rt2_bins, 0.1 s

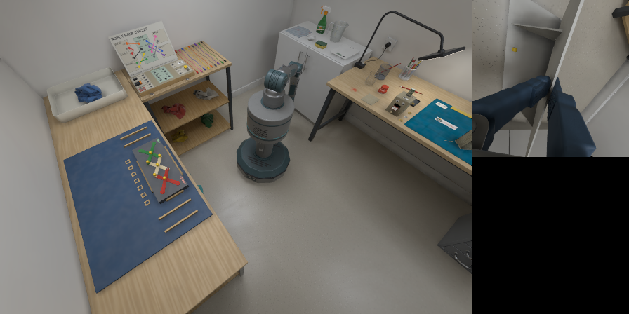R 540 69 259, 6 41 -91, 12 90 42, 2. Base. Camera -1095 -322 1778, 48 28 -83, 47 -88 -2

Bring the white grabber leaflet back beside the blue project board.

0 128 129 128 127 128 128 255 128 128 128
